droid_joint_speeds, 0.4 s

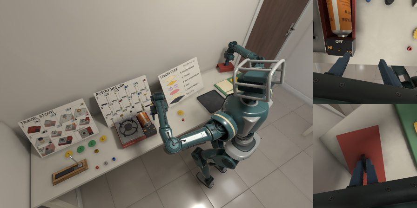R joints 100 63 -103 50 -84 91 -72, 495 -583 74, 0 1 -100, -85 53 1, 9. L joints 103 76 -84 105 98 -107 7, 402 397 162, 1 0 -100, -40 -92 -1, 69. Torso joints 359. Base. Camera -129 813 1101, 52 -39 -76, -64 -76 -5

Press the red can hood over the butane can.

[0.38, 0.25, 0.11, 0.79, -0.09, 0.41, 0.55, 1.00, 0.00, 0.00, 0.00, 0.00, 0.00, 0.00, 0.00, 0.37, 0.000, 0.000, 0.000, 0.000]
